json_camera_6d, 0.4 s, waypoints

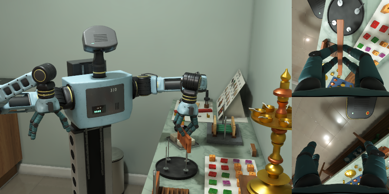R -361 127 1246, 0 96 29, 85 -15 50, 112, tips 19 -66 131, 19 66 131, -19 66 131, -19 -66 131. L 163 148 1401, -11 96 26, 97 5 22, 5, tips 19 10 129, 19 -11 130, -19 -11 130, -19 10 130. Base. Camera 776, 0 -96 -29
{"right": {"position": [-0.361, 0.127, 1.246], "rotation": [-0.526, -0.248, 0.813, 0.850, -0.154, 0.503], "gripper": 0.112, "thumb": [0.019, -0.066, 0.131], "index": [0.019, 0.066, 0.131], "middle": [-0.019, 0.066, 0.131], "ring": [-0.019, -0.066, 0.131]}, "left": {"position": [0.163, 0.148, 1.401], "rotation": [-0.198, -0.272, 0.942, 0.975, 0.049, 0.219], "gripper": 0.005, "thumb": [0.019, 0.010, 0.129], "index": [0.019, -0.011, 0.130], "middle": [-0.019, -0.011, 0.130], "ring": [-0.019, 0.010, 0.130]}, "base": [0.000, 0.000, 0.000]}

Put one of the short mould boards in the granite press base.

{"right": {"position": [-0.360, 0.126, 1.247], "rotation": [-0.526, -0.248, 0.813, 0.850, -0.153, 0.504], "gripper": 0.112, "thumb": [0.019, -0.066, 0.131], "index": [0.019, 0.066, 0.131], "middle": [-0.019, 0.066, 0.131], "ring": [-0.019, -0.066, 0.131]}, "left": {"position": [0.261, 0.096, 1.545], "rotation": [-0.573, -0.236, 0.785, 0.816, -0.073, 0.574], "gripper": 0.000, "thumb": [0.019, -0.013, 0.115], "index": [0.019, 0.026, 0.103], "middle": [-0.019, 0.026, 0.103], "ring": [-0.019, -0.027, 0.102]}, "base": [0.000, 0.000, 0.000]}
